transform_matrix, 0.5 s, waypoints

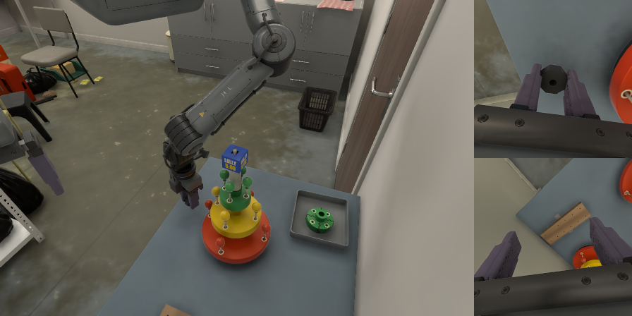R 376 -380 1149, 0 0 -100, 0 100 0, 94. L 238 -75 786, 0 0 -100, 99 14 0, 33. Base. Camera 744 -276 1429, -59 45 -67, 61 79 -1
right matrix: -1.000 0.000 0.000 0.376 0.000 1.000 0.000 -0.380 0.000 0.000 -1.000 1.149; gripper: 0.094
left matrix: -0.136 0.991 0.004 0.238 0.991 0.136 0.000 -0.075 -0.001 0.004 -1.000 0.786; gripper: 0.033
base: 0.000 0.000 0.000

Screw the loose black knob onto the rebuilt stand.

left matrix: -0.541 0.841 -0.005 0.283 0.841 0.541 0.001 -0.063 0.003 -0.003 -1.000 0.972; gripper: 0.026
